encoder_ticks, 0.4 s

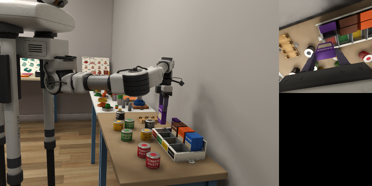R joints 28 95 -81 102 -83 97 -120, 696 201 154, 0 1 -100, 27 -96 -1, 59. Torso joints 608. Base. Camera 621 -958 452, -4 98 -20, 100 6 6
2366,3128,1127,3213,1106,3155,681,59,608,0,0,2048

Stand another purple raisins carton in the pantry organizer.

2383,3127,1126,3181,1103,3163,594,57,608,0,0,2048
